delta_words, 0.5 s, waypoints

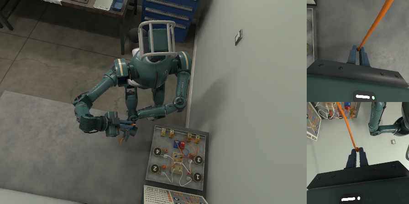R -7 893 274, 85 51 15, -17 0 99, 11. L -37 1270 290, -22 83 -51, -92 0 40, 11. Base. Camera 2203, 11 91 41, 99 -12 0

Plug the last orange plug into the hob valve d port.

R left 23 down 72 near 13 tipnear 8 ccw 27 tipleft 18 close 11 L right 54 up 18 away 10 tipnear 1 ccw 6 close 11 B500500500
